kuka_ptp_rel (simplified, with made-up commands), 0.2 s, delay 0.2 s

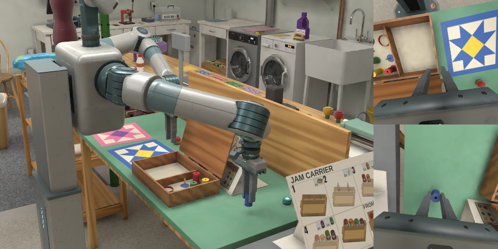R joints 81 61 -112 112 -107 65 -124, 501 -369 68, 1 0 -100, 0 100 0, 28. L joints 96 34 -121 127 76 -65 95, 451 152 137, 0 0 -100, 0 100 0, 36. Torso joints 808. Base. Camera -477 -1597 913, 47 81 -34, 87 -50 0

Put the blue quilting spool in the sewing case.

R: PTP_REL {A1 1.32, A2 -2.40, A3 0.75, A4 4.61, A5 0.12, A6 2.33, A7 6.61}
R: GRIP(24.0)
L: PTP_REL {A1 0.69, A2 4.02, A3 -1.55, A4 -4.26, A5 1.90, A6 1.64, A7 -8.68}
SET_torso({t1 -2.2})
